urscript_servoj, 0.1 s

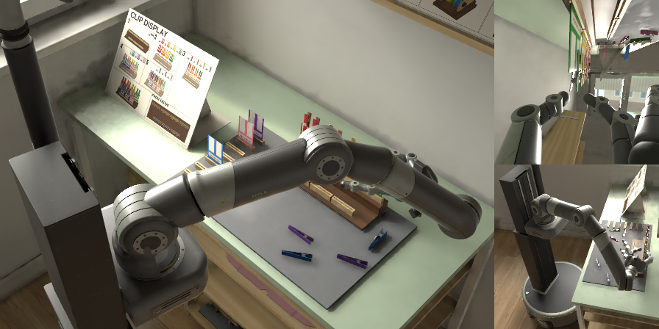R joints 17 70 -13 59 29 136 88, 720 -4 200, 3 99 -14, -100 4 5, 24, tips 0 -25 176, 30 123 159, 0 22 178, -30 119 162. Torso joints 731. Base. Camera -231 -852 1361, 38 61 -69, 84 -54 0
servoj([0.2889, 1.2250, -0.2275, 1.0368, 0.5133, 2.3756, 1.5307])
rq_move(215)
set_thumb([0.000, -0.025, 0.176])
set_index([0.030, 0.123, 0.159])
set_middle([0.000, 0.022, 0.178])
set_ring([-0.030, 0.119, 0.162])
set_torso([0.731])
set_base([0.000, 0.000, 0.0000])

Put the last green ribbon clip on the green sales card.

servoj([0.2504, 1.0979, -0.2445, 1.1958, 0.5180, 2.2720, 1.4390])
set_index([0.030, 0.124, 0.157])
set_ring([-0.030, 0.123, 0.158])
set_base([0.000, 0.000, -0.0001])
